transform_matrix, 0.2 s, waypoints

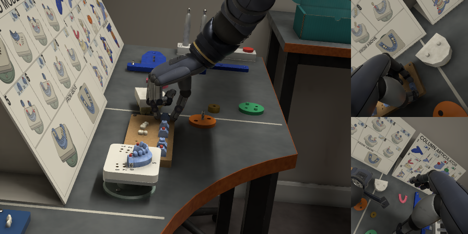R 438 49 311, 0 0 -100, 100 0 0, 96, tips 15 -12 123, 21 106 124, 4 106 125, -13 107 122, -28 104 102. L 529 167 29, 2 1 -100, -99 -14 -2, 7, tips 15 -31 125, 15 -62 126, 6 -44 74, -10 -40 66, -21 -39 60. Camera 361 1225 472, 13 -91 -39, -98 -17 9
right matrix: 0.000 1.000 0.000 0.438 1.000 0.000 0.000 0.049 0.000 0.000 -1.000 0.311; gripper: 0.096; thumb: 0.015 -0.012 0.123; index: 0.021 0.106 0.124; middle: 0.004 0.106 0.125; ring: -0.013 0.107 0.122; little: -0.028 0.104 0.102
left matrix: 0.143 -0.989 0.023 0.529 -0.990 -0.143 0.007 0.167 -0.004 -0.023 -1.000 0.029; gripper: 0.007; thumb: 0.015 -0.031 0.125; index: 0.015 -0.062 0.126; middle: 0.006 -0.044 0.074; ring: -0.010 -0.040 0.066; little: -0.021 -0.039 0.060

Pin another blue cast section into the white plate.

right matrix: 0.000 1.000 0.000 0.439 1.000 0.000 0.000 0.049 0.000 0.000 -1.000 0.311
left matrix: 0.143 -0.989 0.022 0.529 -0.990 -0.143 0.007 0.167 -0.004 -0.023 -1.000 0.029; gripper: 0.000; thumb: 0.015 -0.032 0.124; index: 0.015 -0.059 0.125
